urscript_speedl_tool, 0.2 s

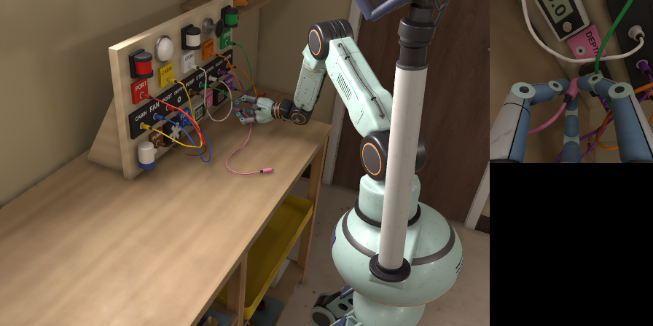R 7 806 1547, -87 25 43, 27 -49 83, 9, tips 0 -11 143, 14 9 145, -10 6 143. Base. Camera 877, 2 56 83, 100 -4 0

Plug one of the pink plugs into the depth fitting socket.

speedl(in_tool([0.036, 0.011, 0.165, -0.01, 0.02, 0.02]), a=5)
rq_move(208)
set_thumb([0.000, 0.011, -0.016])
set_index([-0.001, -0.004, 0.005])
set_middle([0.015, -0.010, -0.020])
set_base([0.000, 0.000, 0.00])
